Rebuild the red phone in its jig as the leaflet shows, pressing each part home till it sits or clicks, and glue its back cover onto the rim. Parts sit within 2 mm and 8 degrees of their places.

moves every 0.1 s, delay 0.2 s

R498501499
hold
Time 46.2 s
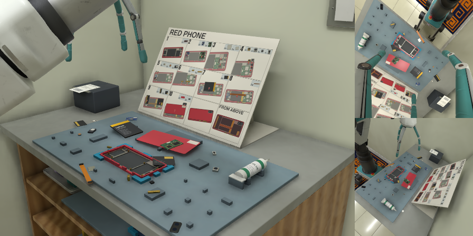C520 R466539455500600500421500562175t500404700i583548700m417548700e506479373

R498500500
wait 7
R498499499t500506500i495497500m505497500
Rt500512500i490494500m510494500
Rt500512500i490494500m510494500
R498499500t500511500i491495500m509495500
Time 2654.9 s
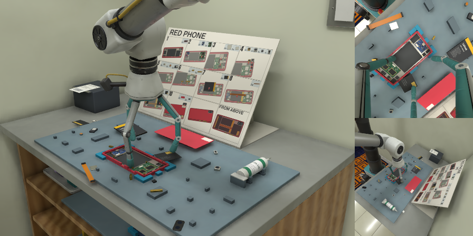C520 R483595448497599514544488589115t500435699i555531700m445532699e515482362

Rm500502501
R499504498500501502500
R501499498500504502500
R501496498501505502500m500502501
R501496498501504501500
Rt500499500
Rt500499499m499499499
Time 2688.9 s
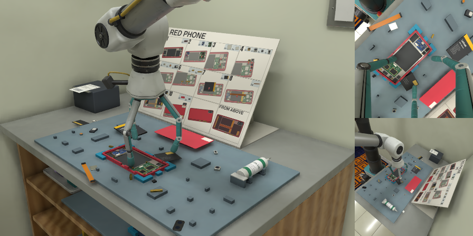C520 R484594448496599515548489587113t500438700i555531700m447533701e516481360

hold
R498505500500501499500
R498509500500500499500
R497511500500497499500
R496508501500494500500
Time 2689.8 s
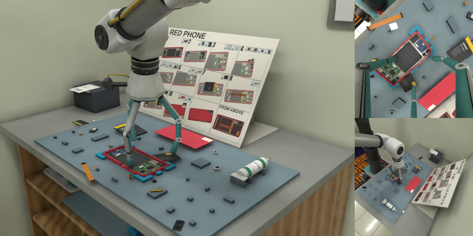C520 R483596448495599514545490589115t500436699i555531700m444532700e515482361

hold
hold
Rt500500501
hold
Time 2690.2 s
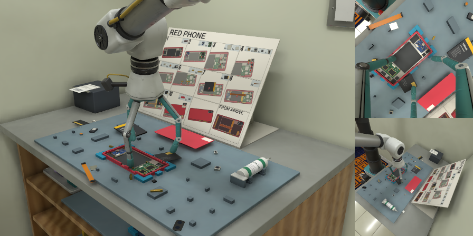C520 R483596449496599514544489589115t500436699i555531700m444531699e515482362

Rm500501501
hold
hold
hold
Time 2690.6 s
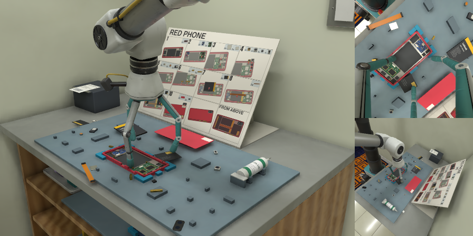C520 R483595449497599514544489589115t500436700i555531700m444532699e515482362

hold
Rm500502501
hold
hold
hold
hold
Rt500501500
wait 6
R500500498500502501500m500502502
R501495497500505501500
R501494497501505501500
R500496498t500499500m499500500
Rm500499499
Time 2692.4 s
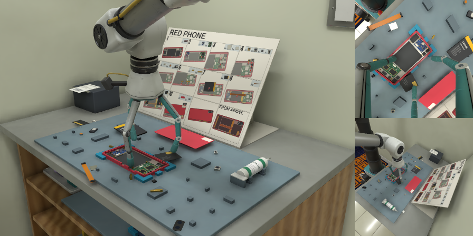C520 R484595448497599514547489588115t500437700i555531700m445534701e515482361

Rm500498499
hold
Rm500499499
hold
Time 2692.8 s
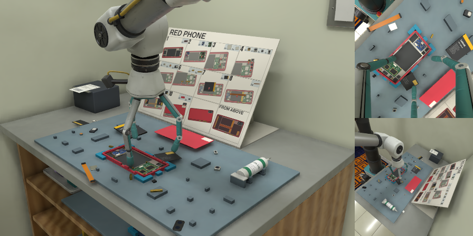C520 R484594448497599515549489587115t500436700i555531700m445532700e516482359

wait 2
R498506500
R498510500e499502507
R496511500500497500500
R496508501500494500500
hold
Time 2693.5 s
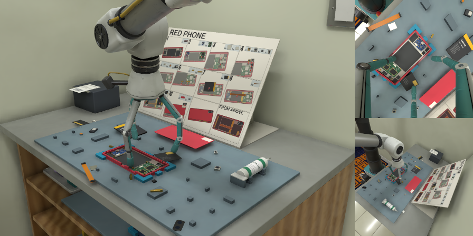C520 R484595448496599515549489587115t500436700i555531700m445532699e515482360

R497506500
hold
hold
hold
